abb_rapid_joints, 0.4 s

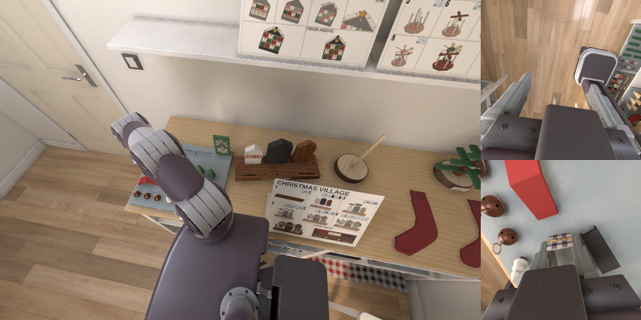R joints 34 65 31 67 0 18 -34, 404 -421 71, 0 0 -100, 0 -100 0, 37. L joints 48 19 21 107 0 33 -48, 301 454 340, 0 0 -100, 0 -100 0, 94. Torso joints 882. Base. Head -80 59. Camera -45 -67 962, 9 -51 -86, -98 -17 0
T_ROB_R: MoveAbsJ [34.0,64.6,31.2,66.5,-0.4,17.5,-33.8], vmax, fine, tool0;
T_ROB_R: g_MoveTo 37.0;
T_ROB_L: MoveAbsJ [48.0,19.1,21.5,106.7,0.0,32.8,-48.0], vmax, fine, tool0;
T_ROB_L: g_MoveTo 94.0;
Set_torso [881.9];
Set_base [0.0,0.0,0.0];
Set_head [-80.0,58.9];

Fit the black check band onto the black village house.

T_ROB_R: MoveAbsJ [41.1,46.8,35.8,81.8,-0.5,15.7,-40.7], vmax, fine, tool0;
T_ROB_R: g_MoveTo 34.5;
